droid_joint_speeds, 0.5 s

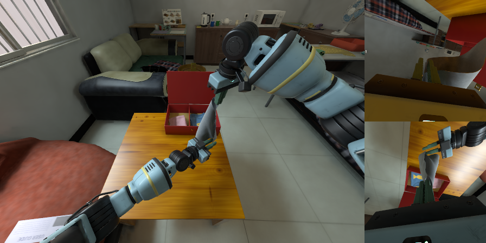R joints 119 25 -68 82 77 -103 25, 613 -142 954, 17 2 -99, -47 88 -7, 2. L joints 64 3 -57 72 52 -9 -24, 584 -154 718, 56 -81 -16, 82 57 0, 12. Torso joints 331. Base. Head 0 45. Camera 220 0 1233, 71 0 -71, 0 -100 0

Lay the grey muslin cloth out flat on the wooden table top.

[0.00, 0.00, 0.00, 0.00, 0.00, 0.00, 0.00, 1.00, 0.00, 0.00, 0.01, 0.00, 0.00, 0.00, 0.00, 0.91, 0.000, 0.000, 0.000, 0.000, 0.00, 0.00]
